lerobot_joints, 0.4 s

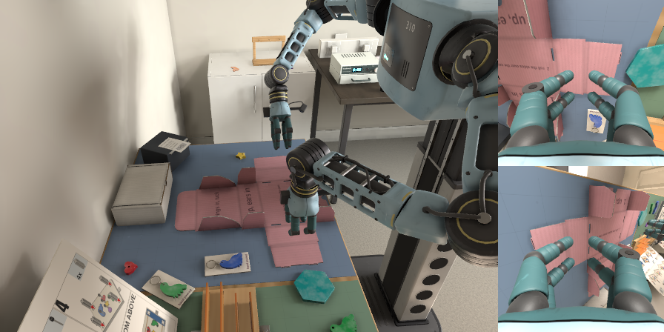R joints 75 71 -116 113 114 -35 -76, 352 -175 81, -3 63 -78, -2 78 63, 20, tips 18 -18 131, 19 18 131, -19 18 131, -19 -18 132. L joints 26 55 -53 120 58 -80 -35, 365 179 79, 1 -18 -98, -4 98 -18, 20, tips 18 18 131, 19 -18 131, -19 -18 131, -19 19 131. Torso joints 783. Base. Camera 507 770 690, -4 -81 -59, -100 6 -2
{"right_j1.pos": 75.2, "right_j2.pos": 70.9, "right_j3.pos": -115.6, "right_j4.pos": 112.9, "right_j5.pos": 114.3, "right_j6.pos": -35.1, "right_j7.pos": -76.2, "right_grip.pos": 18, "right_thumb_x.pos": 18.3, "right_thumb_y.pos": -18.3, "right_thumb_z.pos": 131.1, "right_index_x.pos": 18.6, "right_index_y.pos": 18.1, "right_index_z.pos": 131.1, "right_middle_x.pos": -18.6, "right_middle_y.pos": 18.1, "right_middle_z.pos": 131.1, "right_ring_x.pos": -18.6, "right_ring_y.pos": -18.1, "right_ring_z.pos": 131.5, "left_j1.pos": 26.2, "left_j2.pos": 55.3, "left_j3.pos": -53.1, "left_j4.pos": 119.8, "left_j5.pos": 58.4, "left_j6.pos": -79.9, "left_j7.pos": -34.8, "left_grip.pos": 18, "left_thumb_x.pos": 18.5, "left_thumb_y.pos": 18.3, "left_thumb_z.pos": 131.1, "left_index_x.pos": 18.6, "left_index_y.pos": -17.9, "left_index_z.pos": 131.1, "left_middle_x.pos": -18.6, "left_middle_y.pos": -17.9, "left_middle_z.pos": 131.1, "left_ring_x.pos": -18.6, "left_ring_y.pos": 18.5, "left_ring_z.pos": 131.2, "t1.pos": 783.0, "forward.pos": 0.0, "left.pos": 0.0, "turn_left.pos": 0.0}

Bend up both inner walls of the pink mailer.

{"right_j1.pos": 66.6, "right_j2.pos": 66.6, "right_j3.pos": -110.0, "right_j4.pos": 95.5, "right_j5.pos": 127.8, "right_j6.pos": -39.4, "right_j7.pos": -95.5, "right_grip.pos": 19, "right_thumb_x.pos": 18.3, "right_thumb_y.pos": -18.4, "right_thumb_z.pos": 131.2, "right_index_x.pos": 18.6, "right_index_y.pos": 18.3, "right_index_z.pos": 131.2, "right_middle_x.pos": -18.6, "right_middle_y.pos": 18.3, "right_middle_z.pos": 131.2, "right_ring_x.pos": -18.6, "right_ring_y.pos": -18.1, "right_ring_z.pos": 131.5, "left_j1.pos": 21.6, "left_j2.pos": 60.6, "left_j3.pos": -52.8, "left_j4.pos": 112.7, "left_j5.pos": 59.5, "left_j6.pos": -70.8, "left_j7.pos": -43.9, "left_grip.pos": 18, "left_thumb_x.pos": 18.5, "left_thumb_y.pos": 18.8, "left_thumb_z.pos": 131.5, "left_index_x.pos": 18.6, "left_index_y.pos": -18.1, "left_index_z.pos": 131.2, "left_middle_x.pos": -18.6, "left_middle_y.pos": -18.1, "left_middle_z.pos": 131.2, "left_ring_x.pos": -18.6, "left_ring_y.pos": 18.7, "left_ring_z.pos": 131.4, "t1.pos": 783.2, "forward.pos": -0.1, "left.pos": 0.0, "turn_left.pos": 0.0}
